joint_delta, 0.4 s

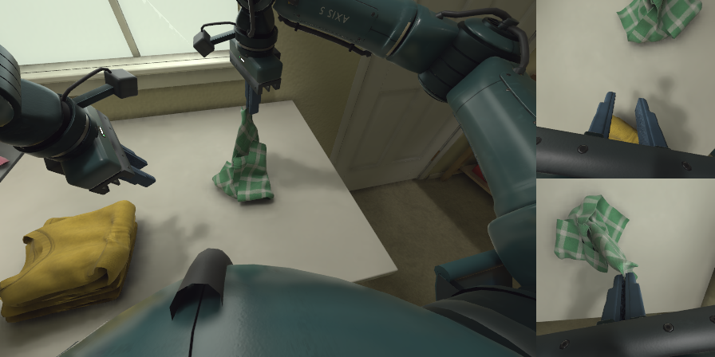R joints 98 26 -79 89 -91 96 -45, 517 -84 993, 20 6 -98, 93 30 21, 2. L joints 93 51 -74 132 84 -89 10, 391 133 969, 37 -18 -91, -89 -36 -29, 28. Torso joints 299. Base. Head -14 48. Camera 106 -19 1224, 64 -16 -75, -24 -97 0

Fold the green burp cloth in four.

R562505531506509535545498 B500500500
